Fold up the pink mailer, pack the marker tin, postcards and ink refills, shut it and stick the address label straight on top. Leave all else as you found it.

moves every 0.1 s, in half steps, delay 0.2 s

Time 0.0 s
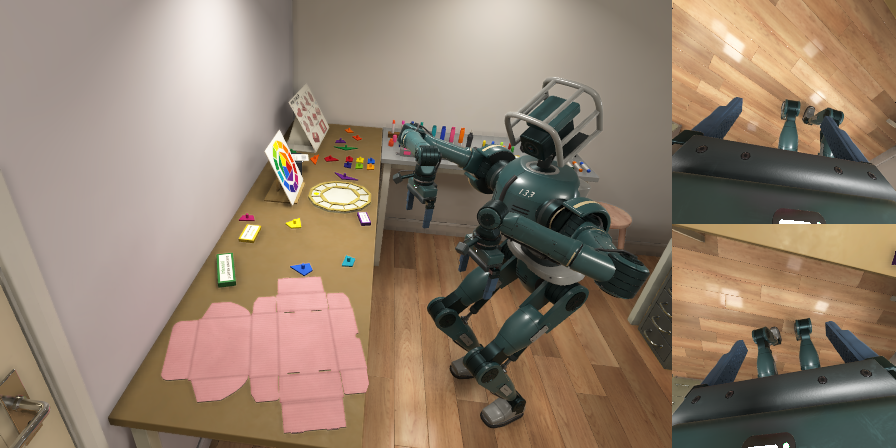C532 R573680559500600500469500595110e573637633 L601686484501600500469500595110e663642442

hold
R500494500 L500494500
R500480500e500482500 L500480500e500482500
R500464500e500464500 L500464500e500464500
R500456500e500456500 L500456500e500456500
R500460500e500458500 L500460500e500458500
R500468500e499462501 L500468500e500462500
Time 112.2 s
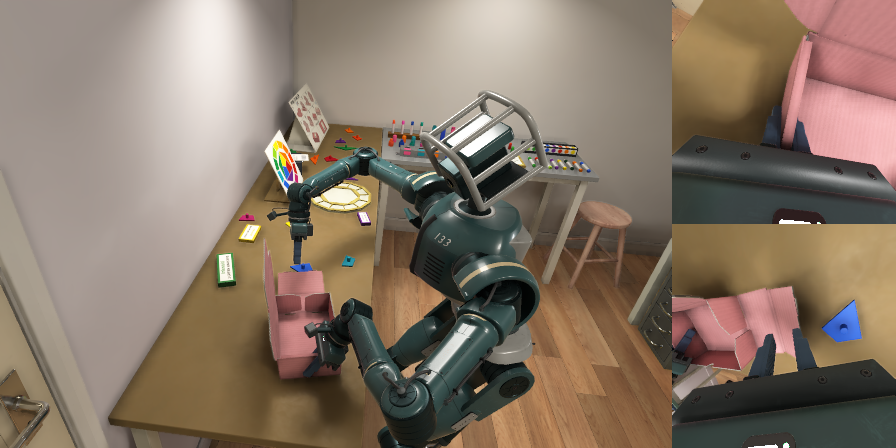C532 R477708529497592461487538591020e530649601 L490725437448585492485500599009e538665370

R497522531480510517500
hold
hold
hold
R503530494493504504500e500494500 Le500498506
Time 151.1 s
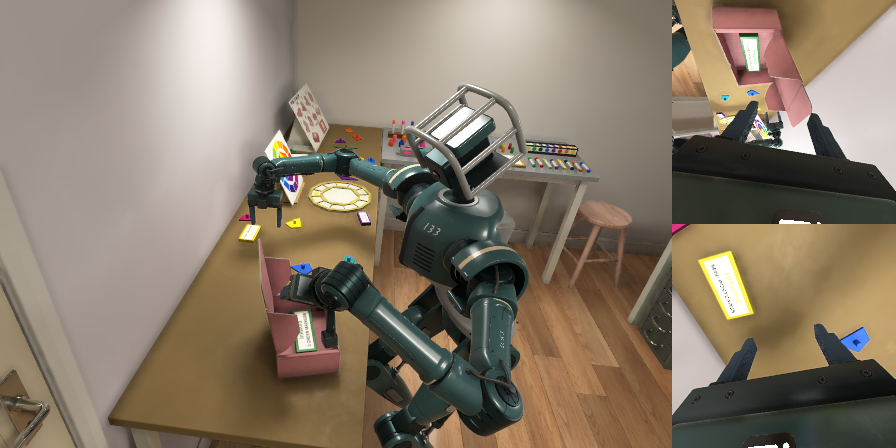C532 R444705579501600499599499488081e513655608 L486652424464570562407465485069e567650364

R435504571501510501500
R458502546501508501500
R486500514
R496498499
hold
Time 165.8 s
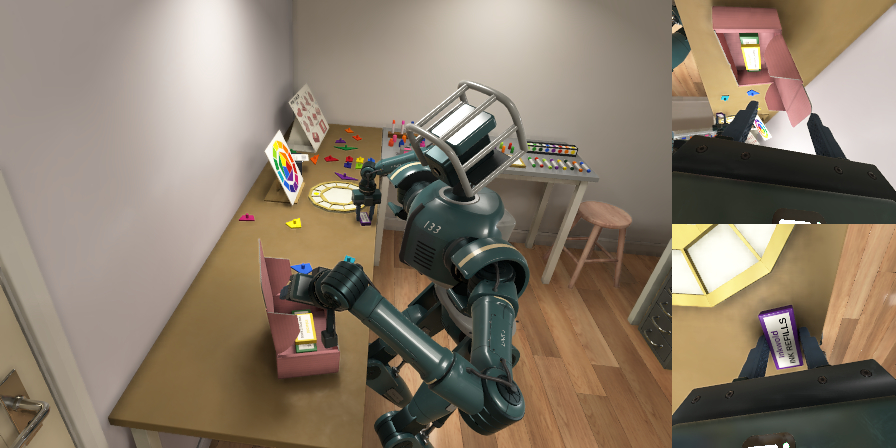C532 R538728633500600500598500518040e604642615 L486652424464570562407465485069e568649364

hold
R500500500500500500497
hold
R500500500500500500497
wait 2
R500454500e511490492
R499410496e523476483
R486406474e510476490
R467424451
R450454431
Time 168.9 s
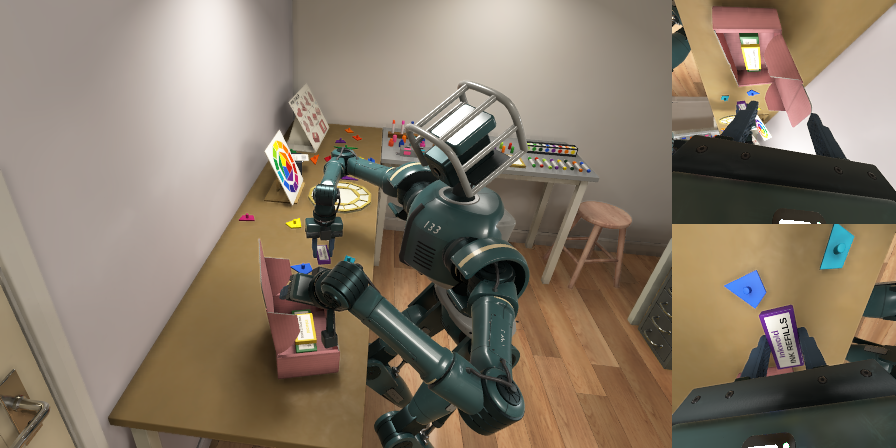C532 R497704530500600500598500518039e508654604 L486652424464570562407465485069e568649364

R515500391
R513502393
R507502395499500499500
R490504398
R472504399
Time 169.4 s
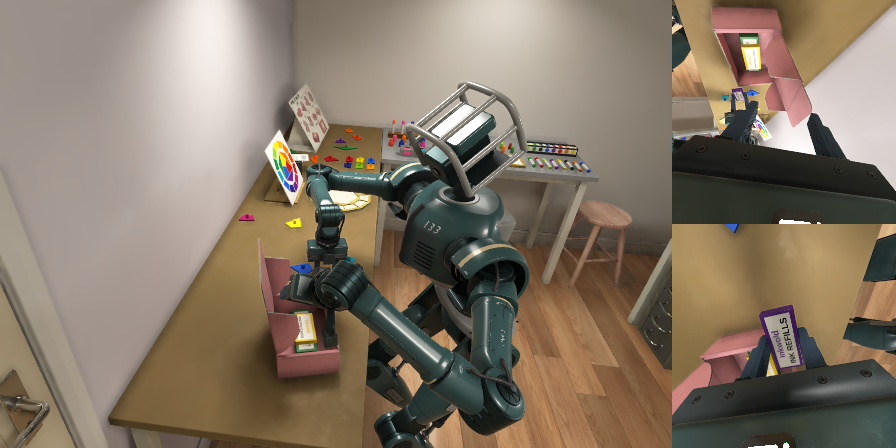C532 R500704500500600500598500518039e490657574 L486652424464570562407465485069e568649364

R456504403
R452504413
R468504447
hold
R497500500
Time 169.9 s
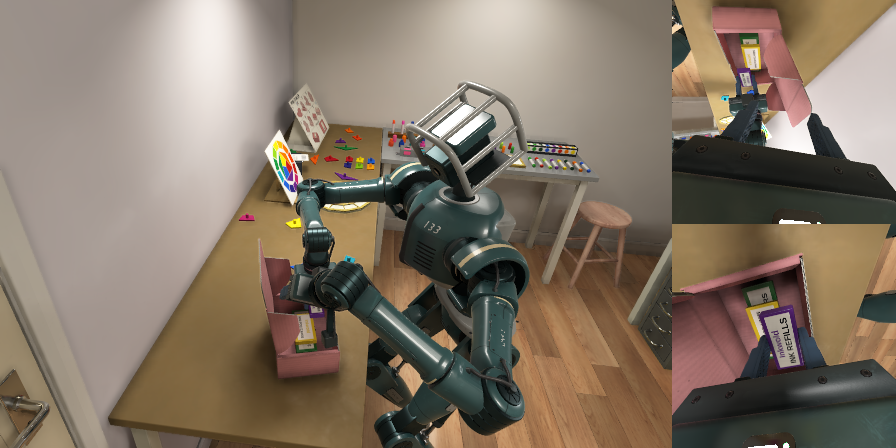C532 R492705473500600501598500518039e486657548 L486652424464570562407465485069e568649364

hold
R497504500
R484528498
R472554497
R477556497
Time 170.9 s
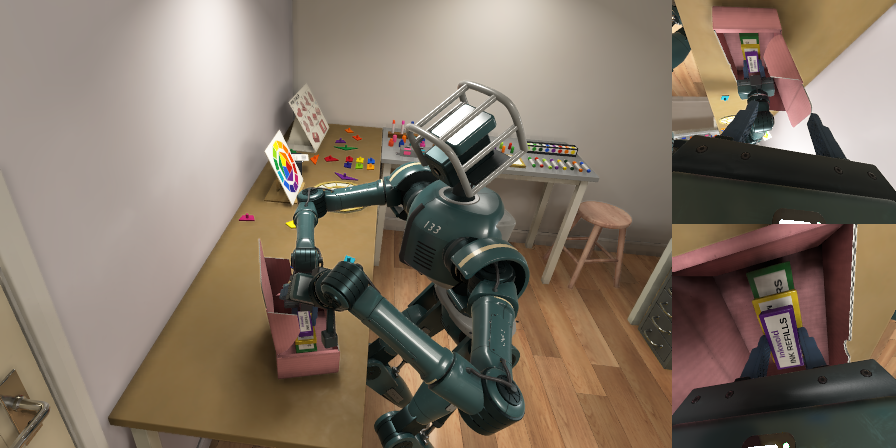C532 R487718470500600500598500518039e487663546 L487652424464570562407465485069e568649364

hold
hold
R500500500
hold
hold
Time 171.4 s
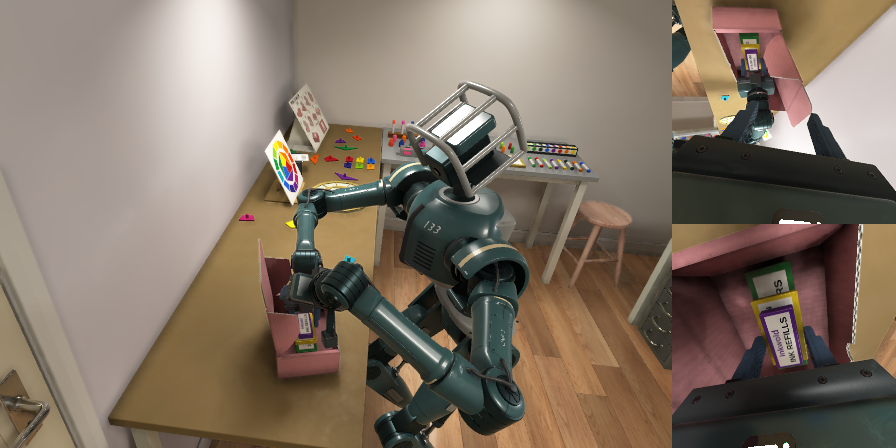C532 R487719470500600500598500518054e487663546 L486652424464570562407465485069e568649364

R497502520514500503521
R495504538530500505500
R492508547534500506500
R492512549534500506509e499482484
R492518547530500505500e499480484
R492522541524500505500e499482487
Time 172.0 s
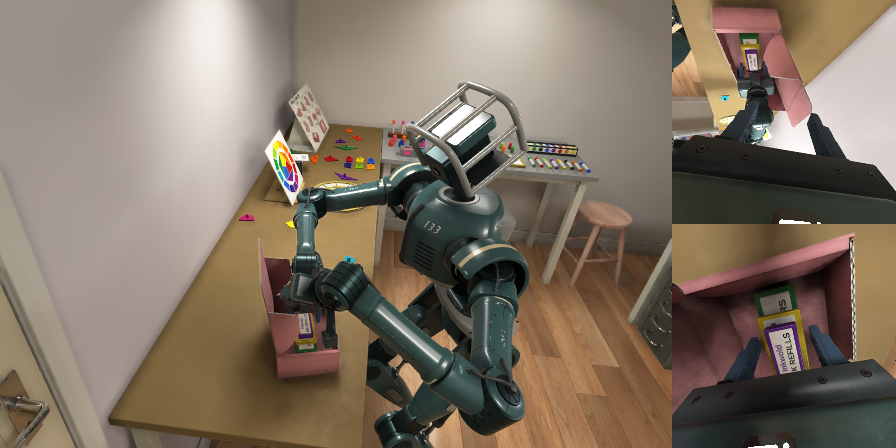C532 R486720477497598517598500518073e487661543 L487652424464570562407465485069e568649364

R494522537521500505497e499486490
R494520534520500503500e500490489
R495514521513500502500e500492492
R498504507
hold
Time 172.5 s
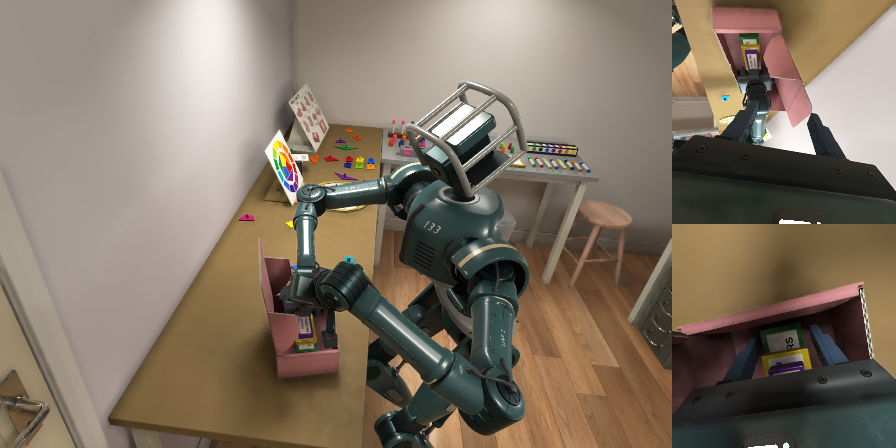C532 R484726489493591540598500518070e487657540 L486652424464570562407465485069e568649364

R501500499500500500497
R500500500
R500500500500500500497
hold
R500500500500500500497
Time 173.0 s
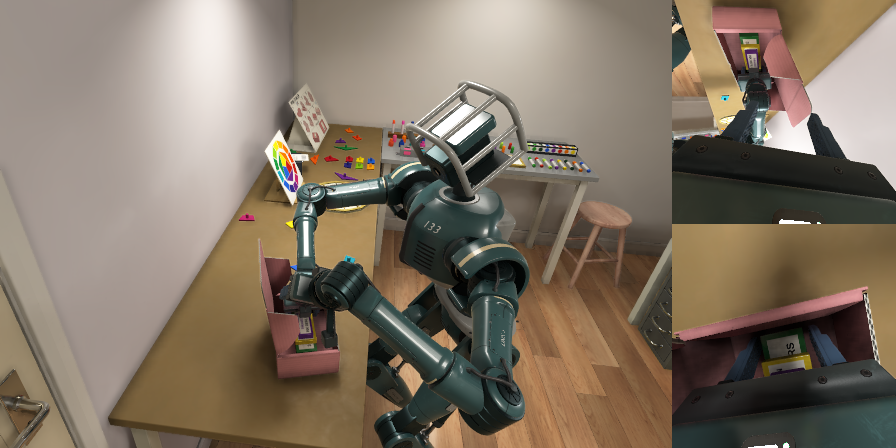C532 R484726490492590542598500518067e487656539 L486652424464570562407465485069e568649364

hold
R500500500500500500497
hold
R500500500500500500497
hold
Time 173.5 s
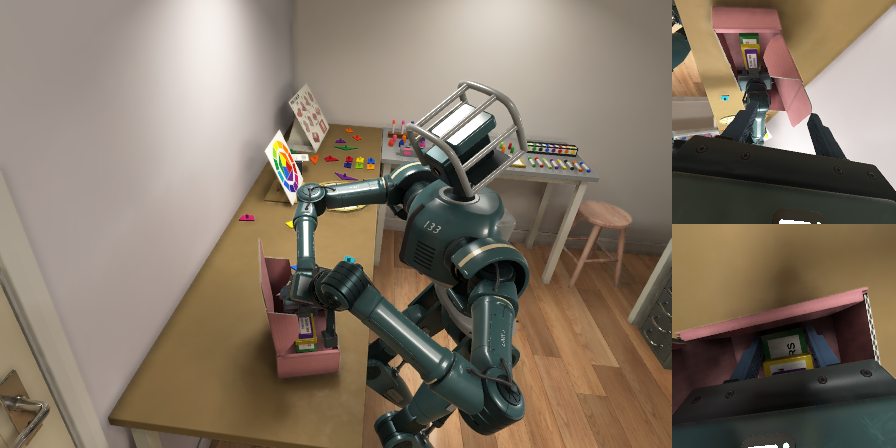C532 R483726490492590542598500518058e487656539 L486652424464570562407465485069e568649364

R500500500500500500497
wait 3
R502500493
R502500487
R505500485
R505500485
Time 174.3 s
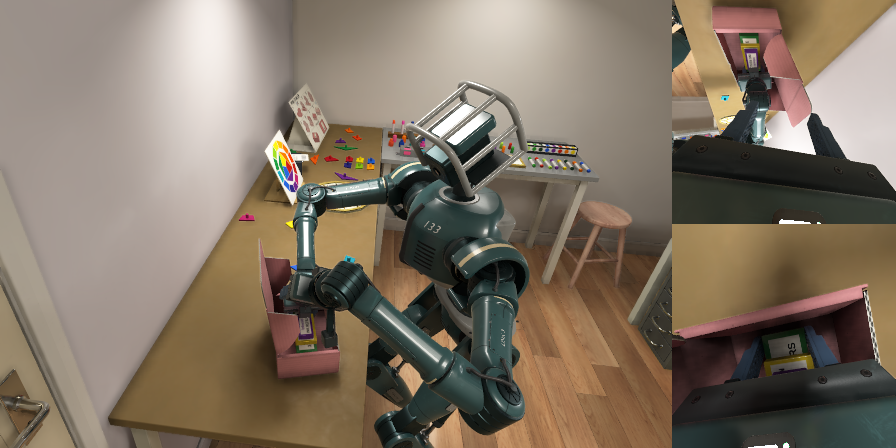C532 R484726489492590542598500518056e487656539 L486652424464570562407465485069e568649364

R503500486
R503500486
R502500490500500500497
R500500497500500500518
hold
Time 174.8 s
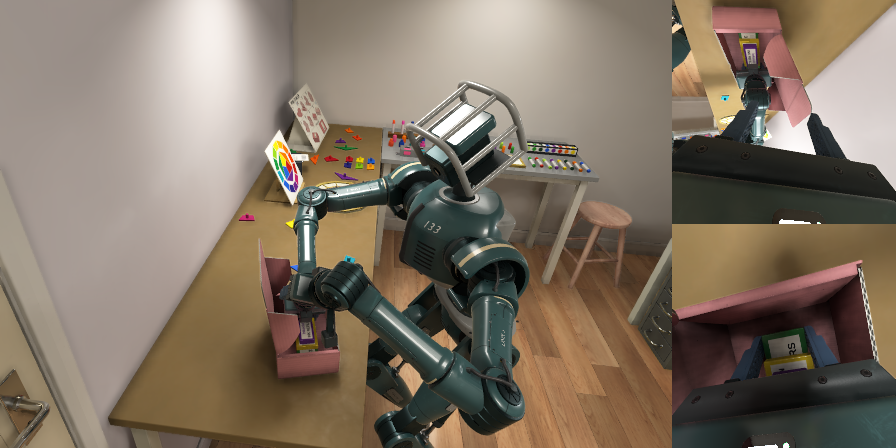C532 R485726485492590542598500518056e488657535 L486652424464570562407465485069e568649364

hold
hold
hold
hold
R503460486483500497500
R508420473468498495496
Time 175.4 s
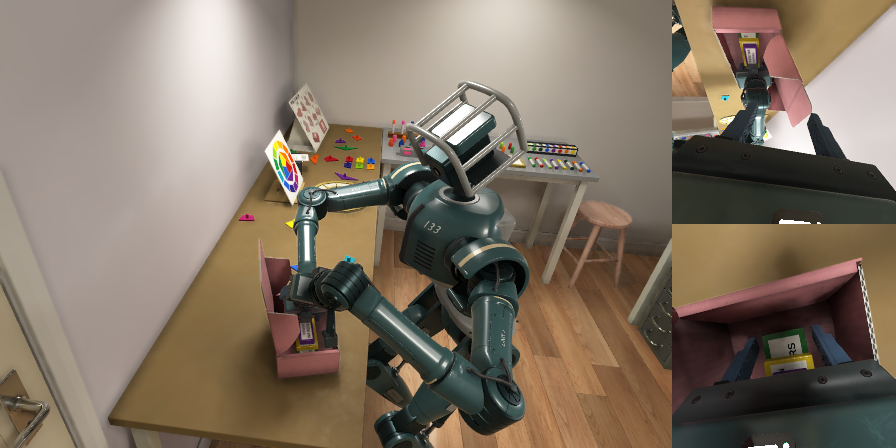C532 R485726485492590542598500518074e488657534 L486652424464570562407465485069e568649364

R512408475465492495500
R519420482466480497489
R524444499472466505500
R528466515481454512496
R524482522490448515500
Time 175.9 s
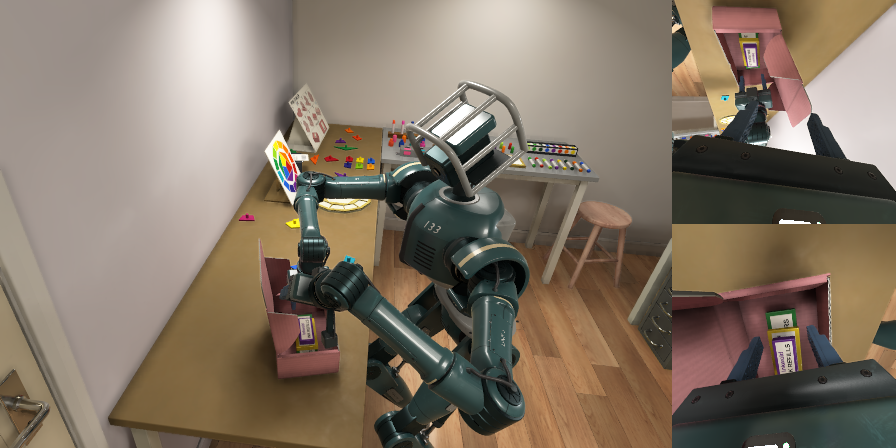C532 R488706479492599514596504529062e486649545 L486652424464570562407465485069e568649364

R517492523498446516500
R511498526505446517500
R505498526510446519497
R502500525514446520500
R500502525515448521500
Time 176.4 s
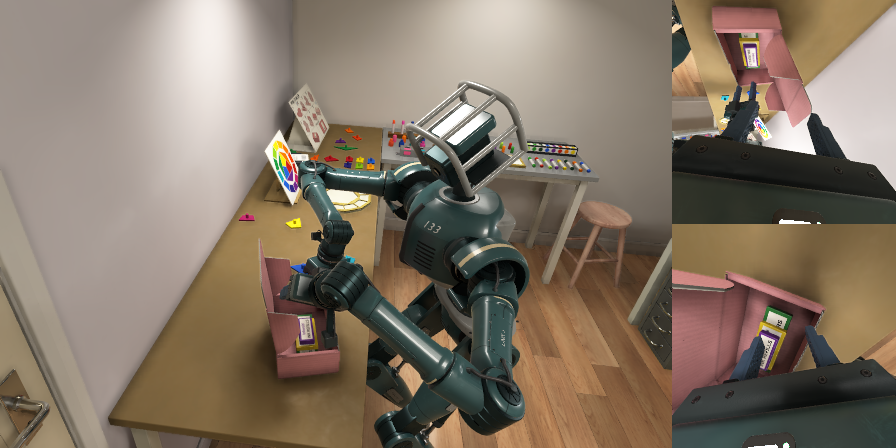C532 R493703486474596501568518571055e486645557 L486652424464570562407465485069e568649364

R494502525518450522500
R494502525518450522500
R495504524518450522500
R493504524518452522500
R488510522521450522500
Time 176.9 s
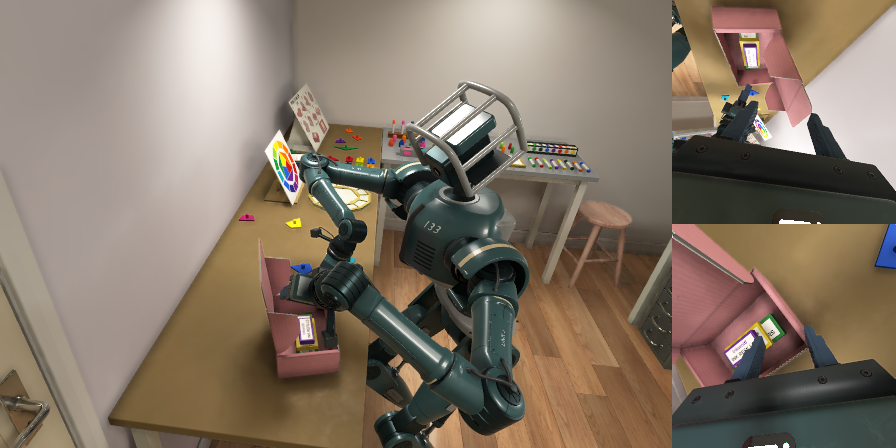C532 R493703493455589497521514597055e487640561 L486652424464570562407465485069e568649364

R487518518518454519496
R481530510510472513500
R476542501504490504485
R470548495e497520497
R466548494500500500471
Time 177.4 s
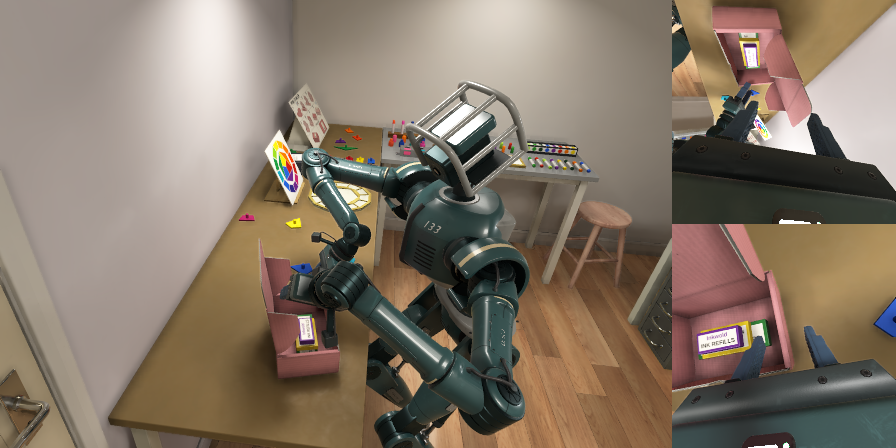C532 R489709497443582490482500598055e488639567 L487652424464570562407465485069e568649364

R466548494
R469544494 L494498506500500500511
R480528497 L467494526504500499500
R494510500500500500474 L436490548509500497517
L421490559509500497500
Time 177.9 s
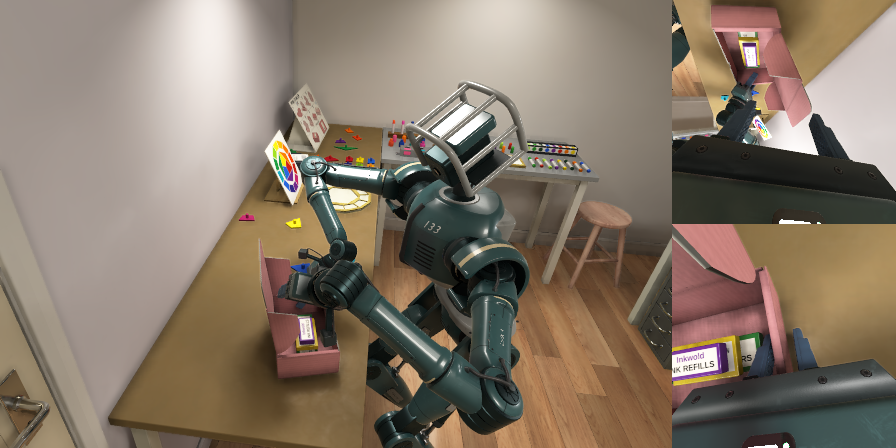C532 R480721495443582490482500598026e487646566 L485651425464569562407465485079e567649364

L424492562507500496500
L444508557506498497500
L464526552503498500493
L478540543
L489546541501500501492
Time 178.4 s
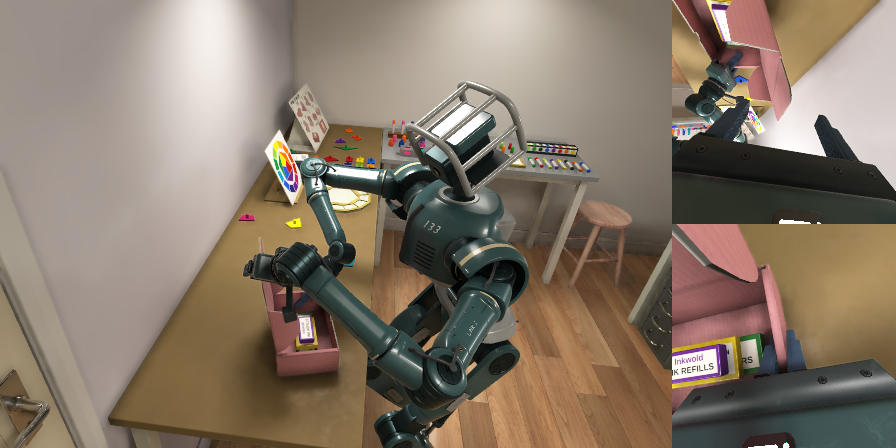C532 R480722496444582490482500598009e487646566 L467652441466567567406470483092e547649374

L494548539
L492544535500500500460e494512506
L495526521500500500460
L500506506500500500460
L501500499500500500460
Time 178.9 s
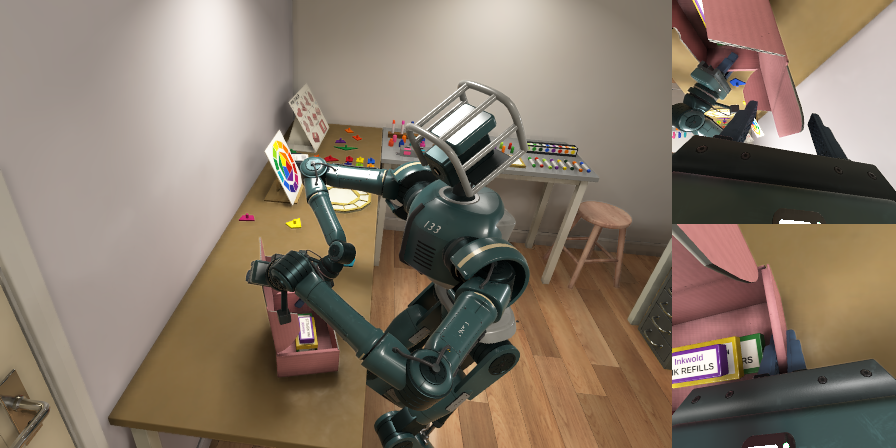C532 R480722496444582490482500598009e487646566 L464664452466566567406469483067e543653377

L500500500500500500460
L500500500500500500460
L500500500500500500464
hold
hold
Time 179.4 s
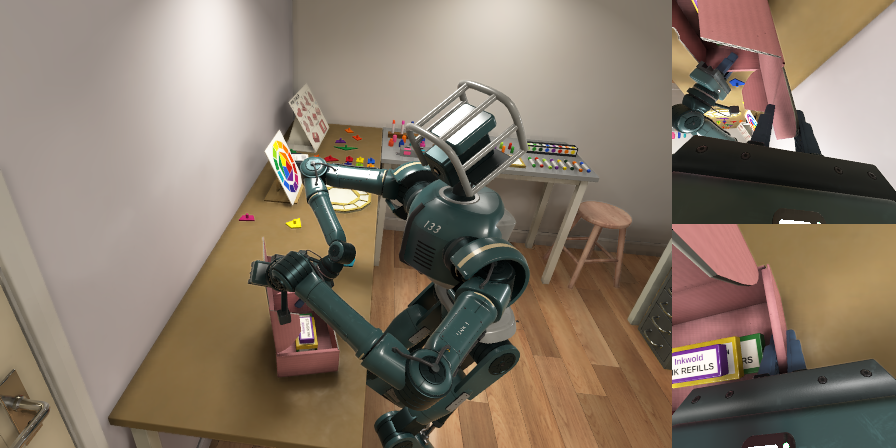C532 R480722496444582490482500598009e487646566 L464664452466566567406469483022e543654377

hold
R501500499
hold
hold
hold
hold
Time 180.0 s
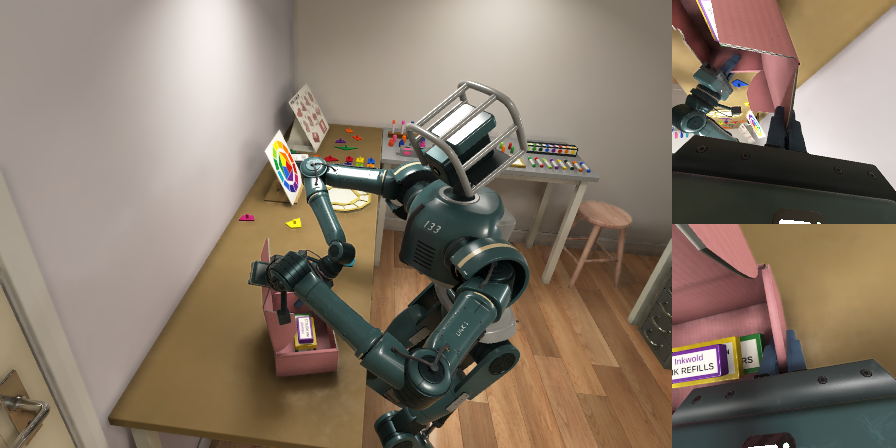C532 R479722495443582490482500598009e487646566 L465664452468567567406471484002e543653377

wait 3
L506502500497496528500
L516506502492496552500
L521506502491498559500
L517508503489498561500
L513510502489496558500
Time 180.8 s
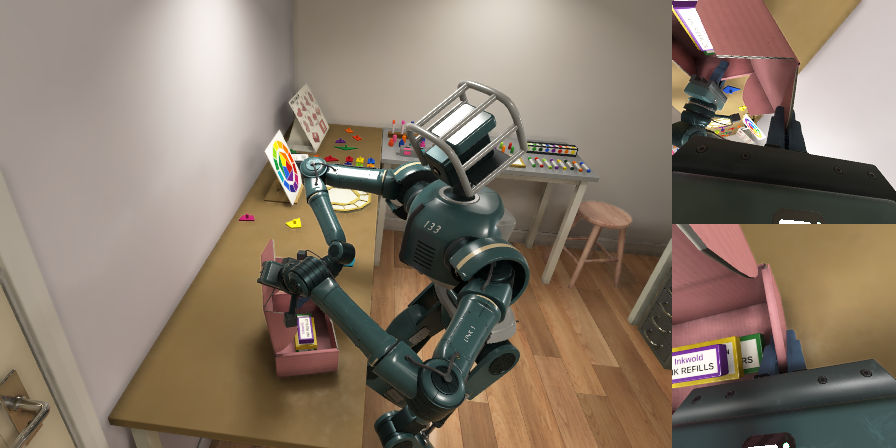C532 R480722495444582490482500598009e487646566 L467665452452560564416448485002e548656373

L511512500489496558500
L507514499488498559500
L501516499489498558500
L499518499489496558500
L499518499489496558500
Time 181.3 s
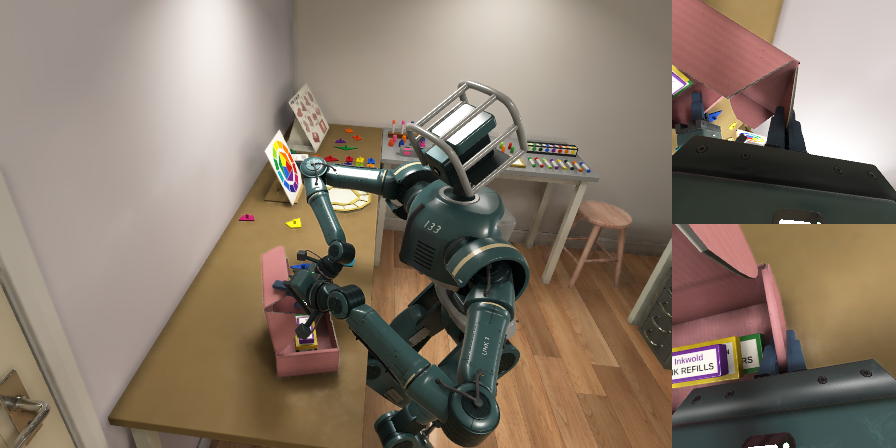C532 R480722495444582490482500598009e487646566 L471669453427531560455411492002e563663367

L497518497488498556500
L494518497489498552500e533606540
L496512496492496532500e522576534
L496504496498496507523e507524513
L497492497505496476500e489478491
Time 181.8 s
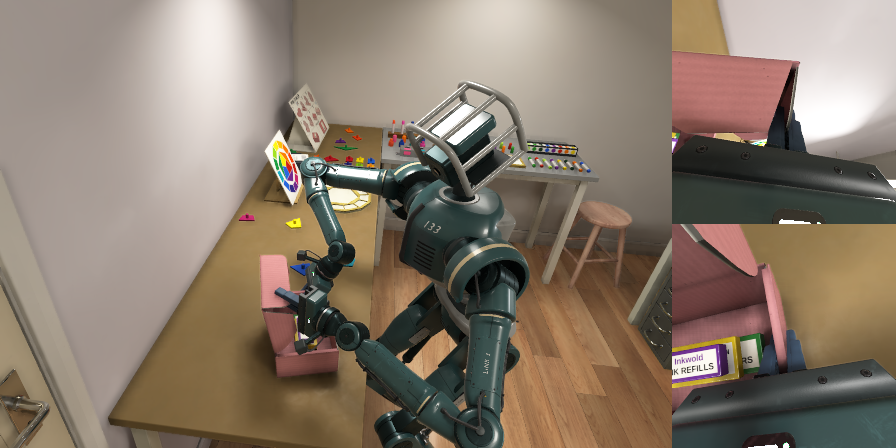C532 R480722495444582490482500598009e487646566 L471674453420496560505400500002e572684372

L501484501509496452540e472448480
L504482510509496444536
L501482518509494441540
L497484525508492442540
R500498500500500500523 L494484534504488443540
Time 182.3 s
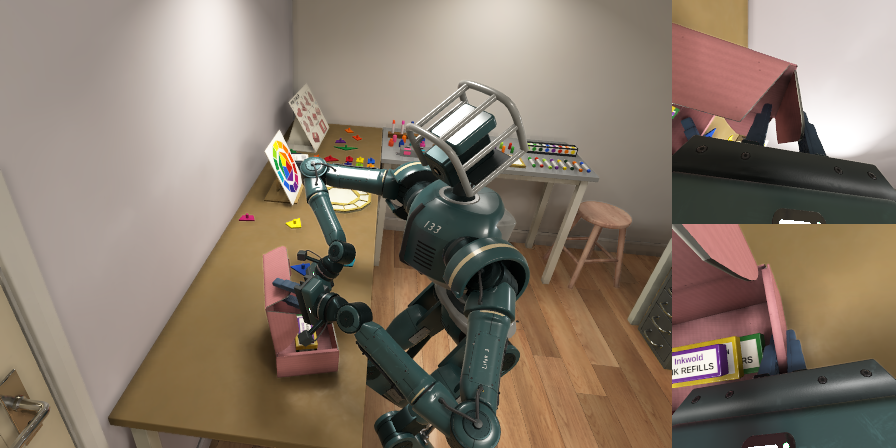C532 R480722495444582490482500598009e487646566 L471670454420520557472404495039e568678370

L485492551494480448540
L478500566485472450540
R499500501 L473504570480470453536
L479504568480472453531
L493512551487480452500
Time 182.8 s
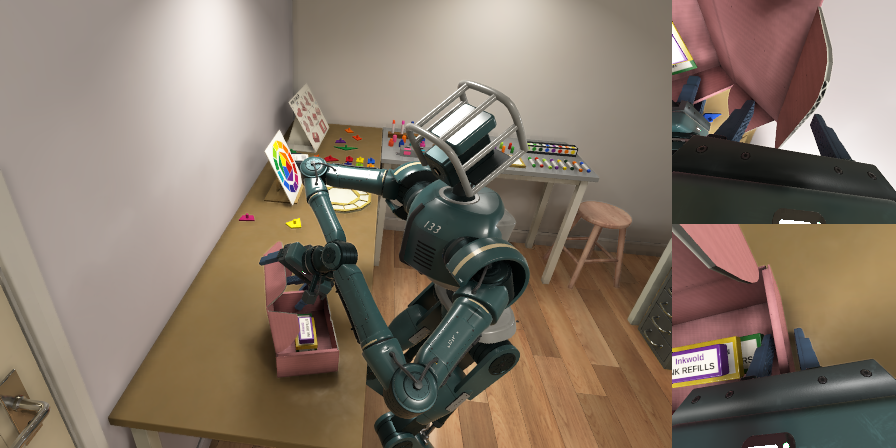C532 R480722495444582490482500598032e487646566 L467668468432561541430429489084e540668382

R503494500 L505520531497488448500
R516458502 L511526514504496443500
R530422508499502499500 L515528507508500448500
R538416513490508490503 L511516503508500468500
R539432518482514481500 L504506501
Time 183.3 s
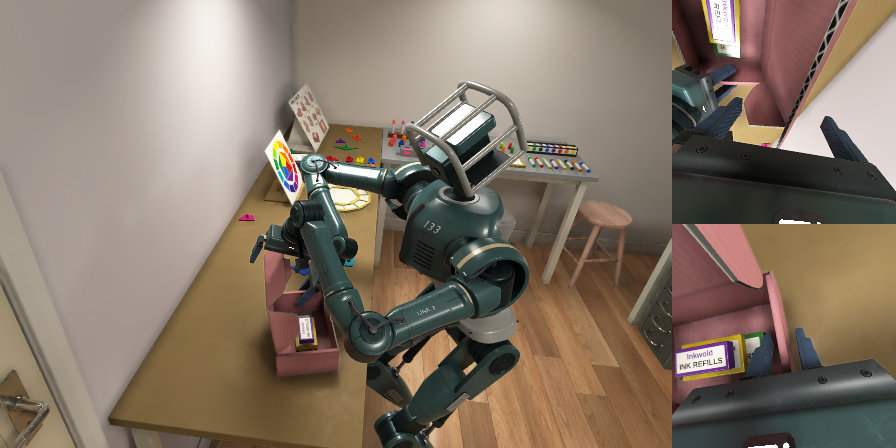C532 R482715496444582490482500598032e488644567 L467673478466590528406470483110e521657404

R532462522472522471497
R526490524464528465493
R524502524462530464500
R522506523462528461496e549524589
R522508520462528461500e555522583
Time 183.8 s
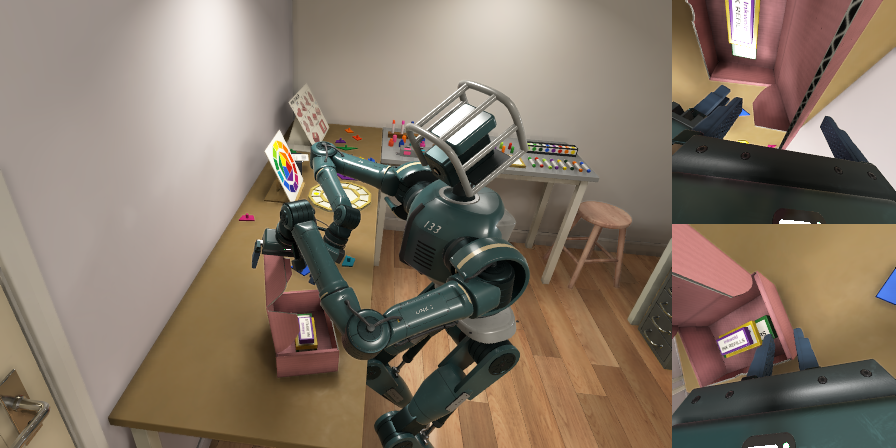C532 R491703502461589478505526596028e494640583 L468674478474592530404479482110e520658406

R522508517464530463497
R522508515465530461500
R521508510467530460496
R521512505467532460500
R523514500467532460496
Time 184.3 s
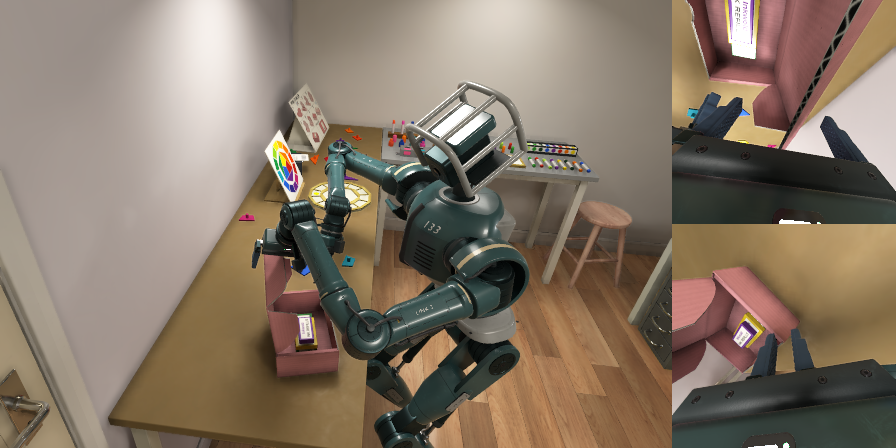C532 R497705506485588454544547576017e508646605 L468674478474592530404479482110e520658406

R520514498470532460500
R519516493471532458496
R521520488472532457500
R521520485472532457500
R519520482472532457500
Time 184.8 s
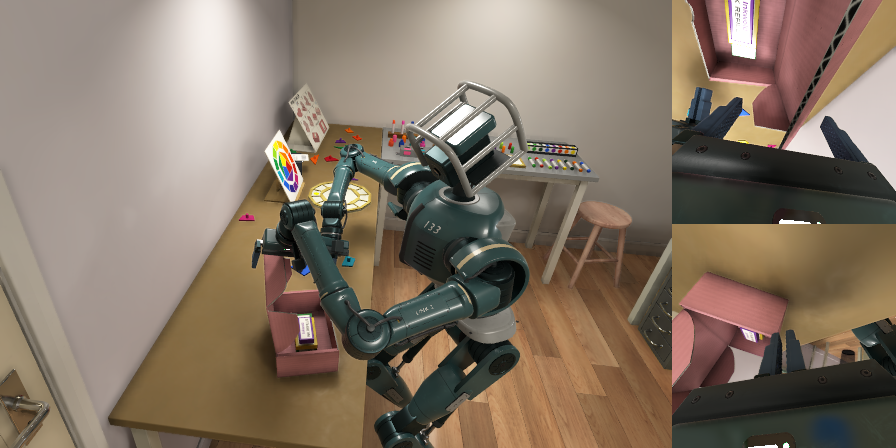C532 R503709505499573432582540542008e520652614 L468674478474592530404479482110e520658406

R517522478472532457492
R512524466474530459500e485520487
R506524455477528461500e467524471
R497522442485518476500
R487516438494506491500
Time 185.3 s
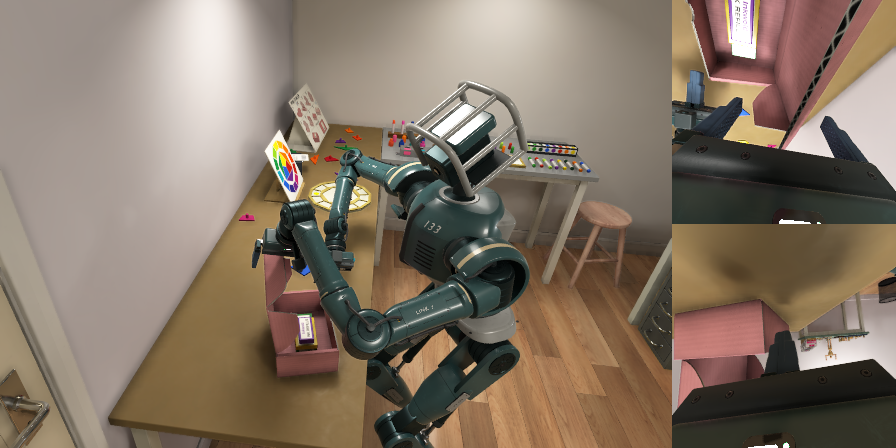C532 R507715498501553415599508506000e521657614 L468674478474592530404479482110e520658406

R488506459499502499500
R496502487
R500500500500500500500
hold
hold
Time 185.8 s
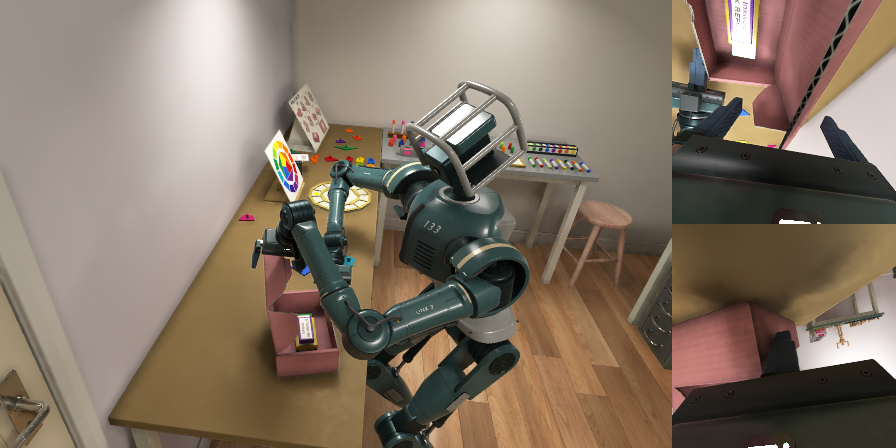C532 R506718488501548413600500501000e513665606 L468674478474592530404479482110e520658406

hold
hold
hold
L499498499
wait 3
R493500496 L524506505502500490500
R487500490 L548510509503500483500
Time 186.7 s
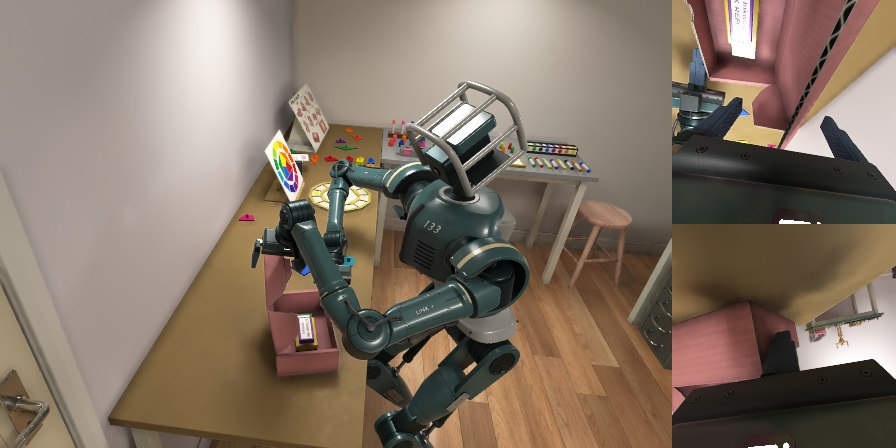C532 R506718488501548413600500501000e513664606 L468674478474592530404479482110e520657406

R492500491 L552510511503500486500
L549510508500500492500
L547512508
L545514509
L545518509501500499500
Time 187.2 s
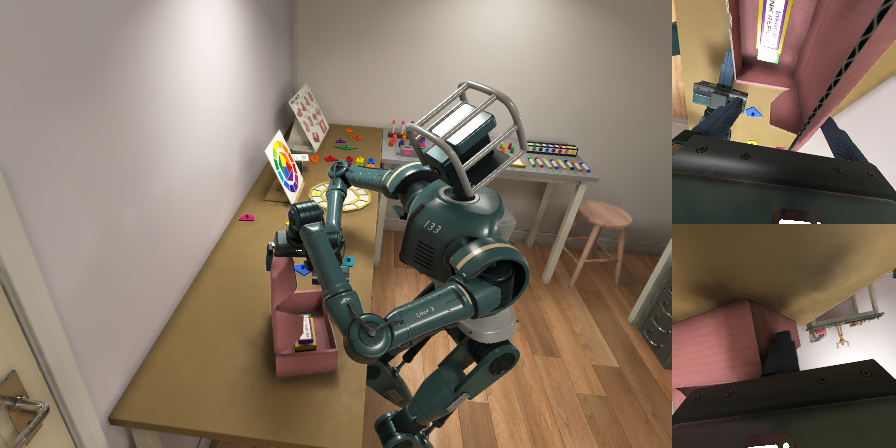C532 R504718486501549413600500501000e511665605 L478676480483593532402489482110e521660405

L545522509
L542526509501502496500
R498500507 L538530508502500493500
R499498542506500500500 L535530508502500490500
R500496581511500500500 L534530506500500489500
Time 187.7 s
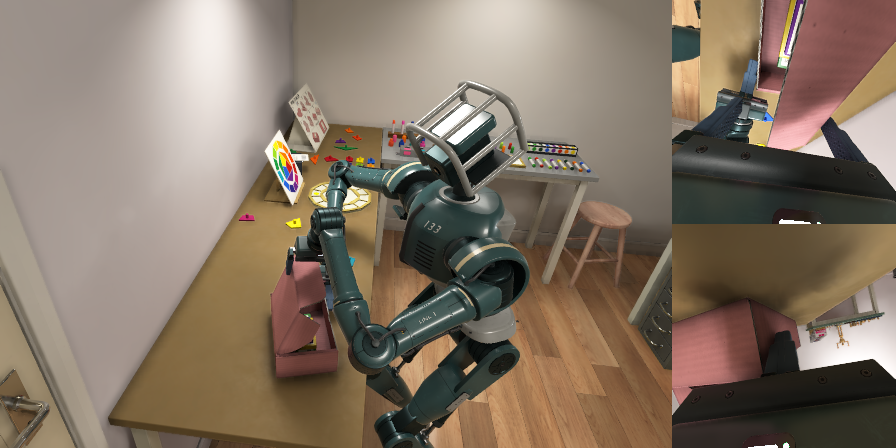C532 R504718486501548413600500501000e511665605 L491681482484593532402490482110e524664402

R497494598517500500500 L532532508502500487500
R490494596520496500500 L528534506503500483500
R463492569523490500500 L523534503503502483500
R432490533530486502500 L517532503502500487500
R412490504532484502500e433482459 L508522500502500493500
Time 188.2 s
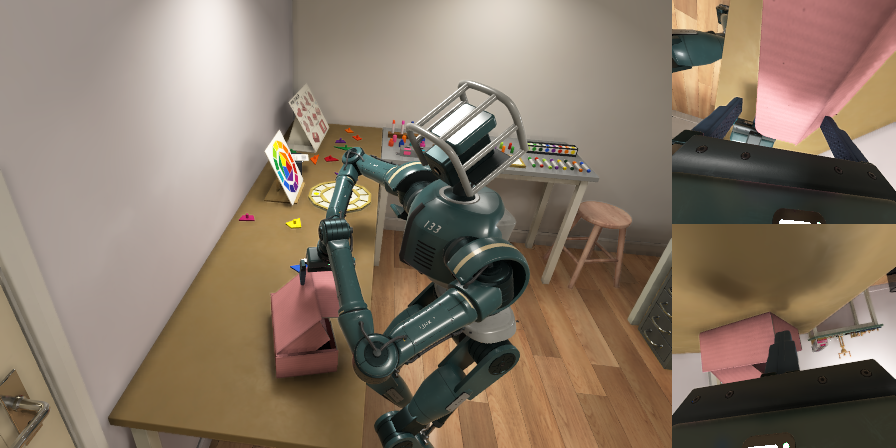C532 R503717507501559419600500501000e525655617 L500689484494594534402501482110e526670401

R405490494532482502500 L503508500501500496500
R404492487528484500500
R406494480524490496500
R406496474519496493500
R406498469514498492500
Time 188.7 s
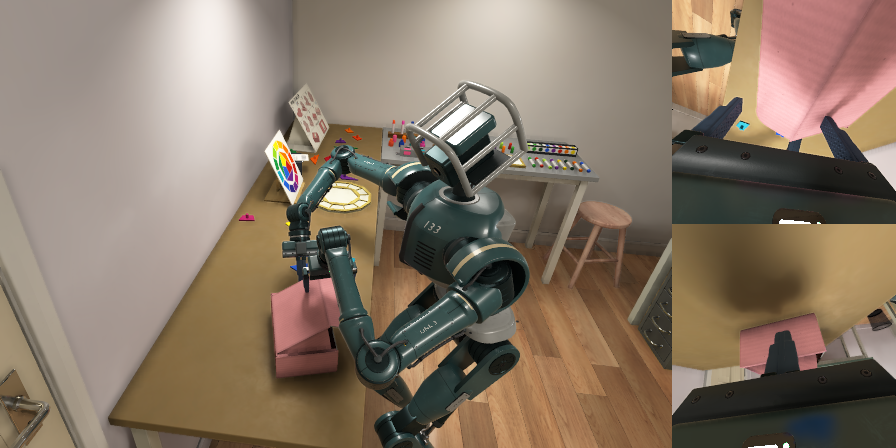C532 R480715509511579439599499516000e510651606 L503694484500594535402507482110e527673401

R412500460513500490500
R426500449512500489500
R463502436e462496417
R503504425503502500500
R524502421
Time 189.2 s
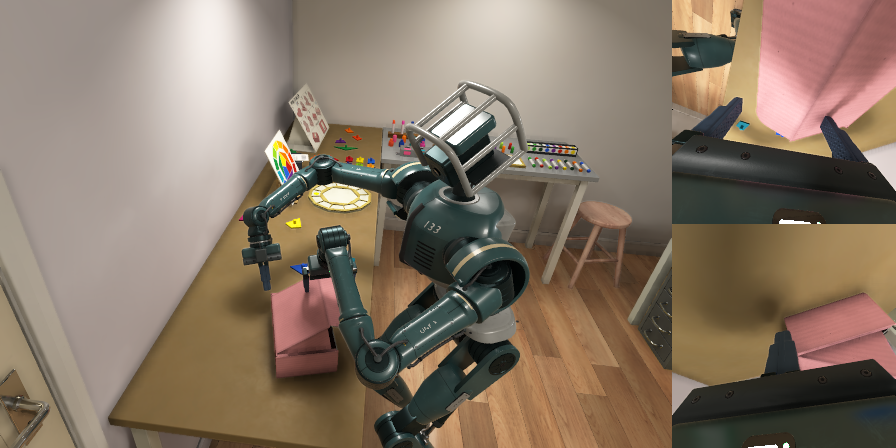C532 R456714499521585452597487519000e493652581 L503694484500594535402507482110e527673401

R531502420
R522502448
R507500482
R500500500500500500500
hold
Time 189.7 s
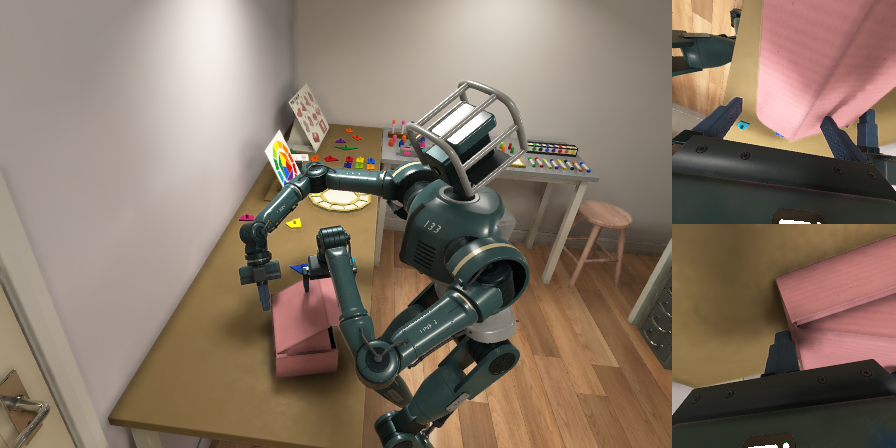C532 R460715480520586453597487518000e488651568 L503694484500594535402507482110e527673401

R500500500
R509500497 L500502500
R517500495500500503500 L497502500500500500488
R513500496 L493504498
L489504497500500503482
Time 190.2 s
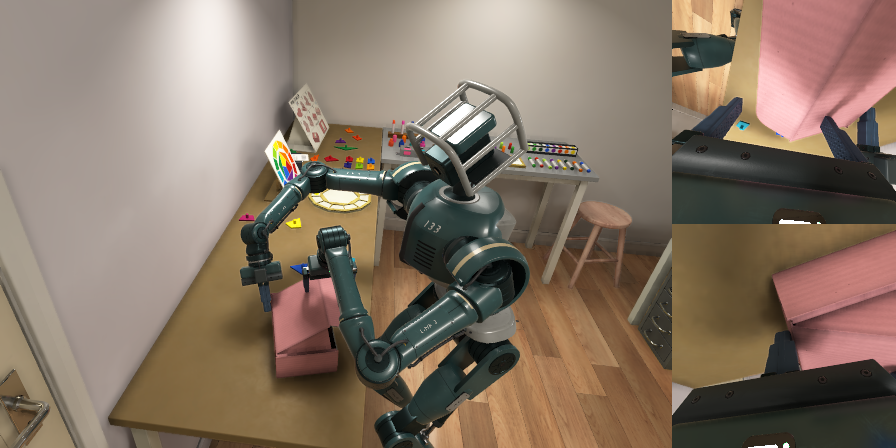C532 R461715479520586453598487518000e488651568 L503694484500594535402507482108e527673401

L486504497498500507500
L487504498497500511485
L486506497495500521500
L482506495495500530481
L480504497494500534500
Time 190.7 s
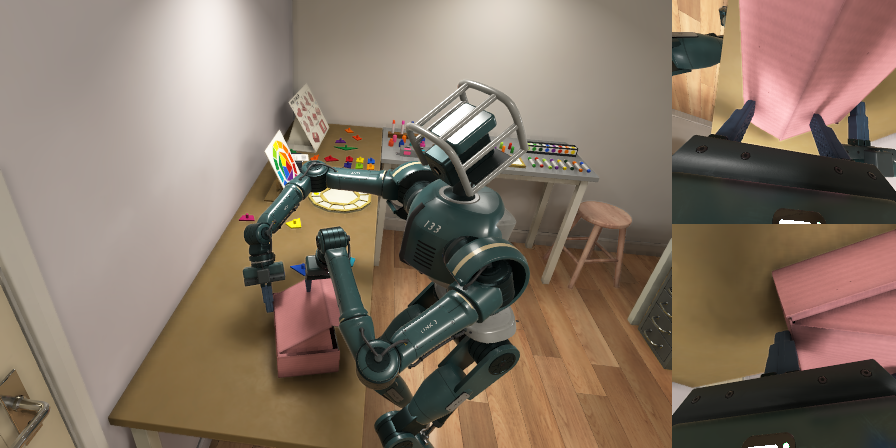C532 R462715479519586453598488518000e488650568 L499695484493594533402499482074e527673400

L483502497492498535486
L486500497492498535500
L486500497494500534493
L486504497494500534500
L489506497492498535494
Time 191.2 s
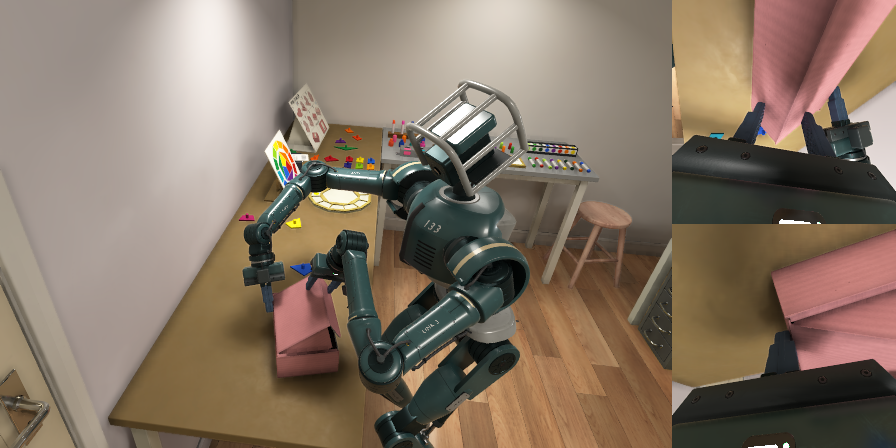C532 R462715479519586453598488518000e488650568 L495695483463589528407467483048e528672398

L489506497492498535500
L489506497494500534500
L492506497495500524500
L496504499
hold
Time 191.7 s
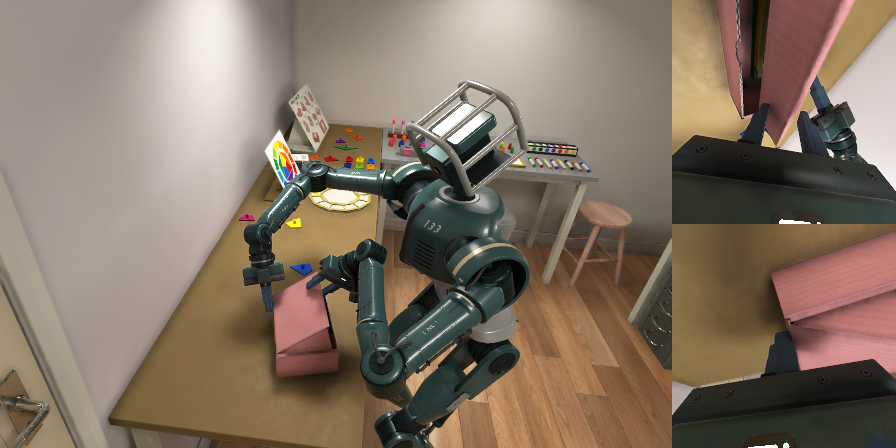C532 R462715479519586453598488518000e488650568 L493696483437574524422439486040e530673396

L496502499500498500492
hold
L497504500500500500500
hold
hold
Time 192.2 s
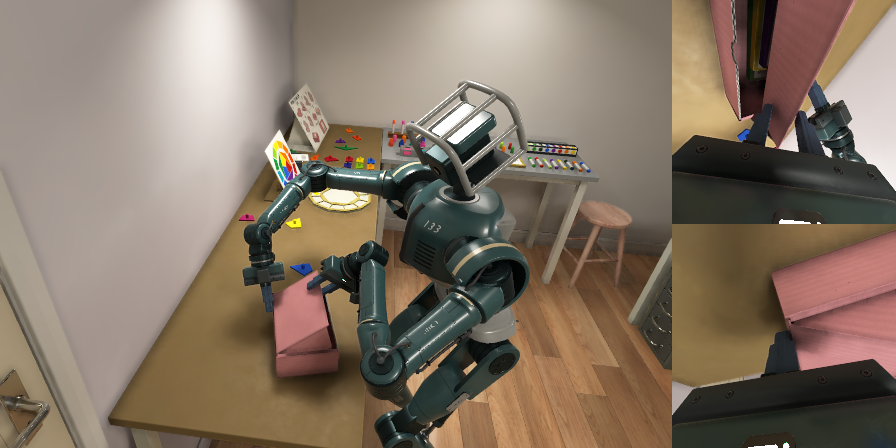C532 R462714479519586453598488518000e488650568 L493696483435573523424437486033e530674396

L500506500499500501500
L501510501497500506500
L503514500497500508500
L503514500498500510500
L501514501498500507500
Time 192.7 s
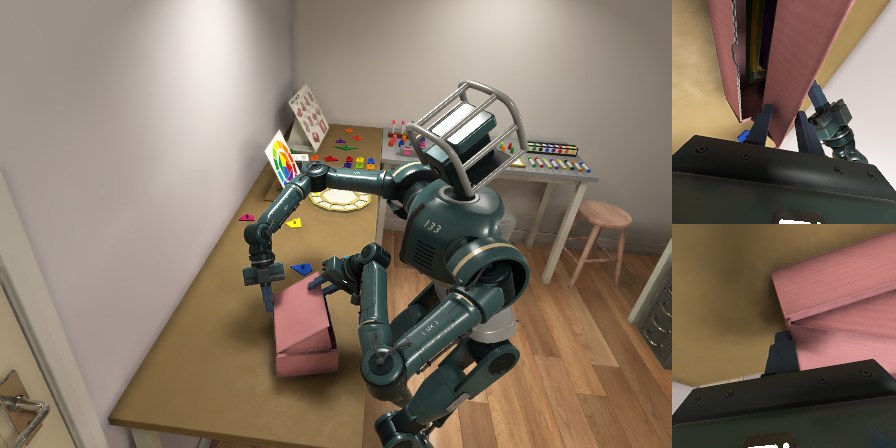C532 R462714479519586453598488518000e488650568 L493697483433570523426434487033e530674397

L501514501498500507500
L501514501498500507500
L501514501499498504503
L503514500500498503500
L501514501500500503500
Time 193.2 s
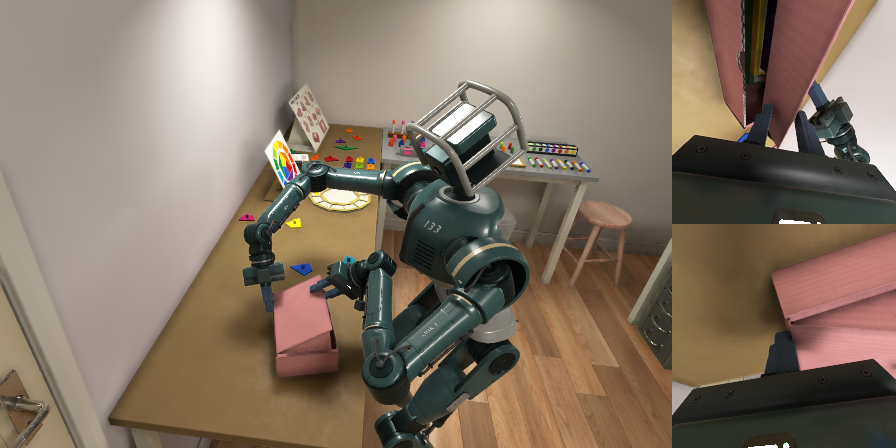C532 R462714479519586453598488518000e488650568 L495700483427565522432428488033e532677397

L500512500499500501497
hold
L497504500500500500490
hold
L500504500499500499508
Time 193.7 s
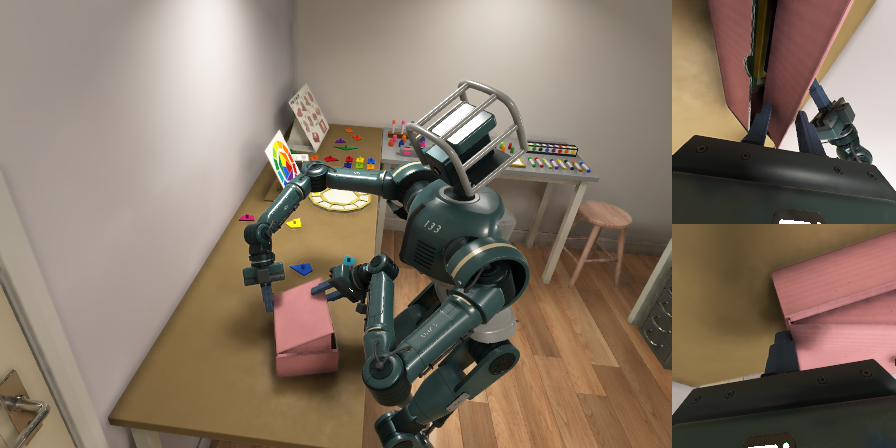C532 R462714479519586453598488518000e488650568 L495702483425563521434426488031e532679397

hold
hold
hold
L501504501503500486500
L506506500506500472506
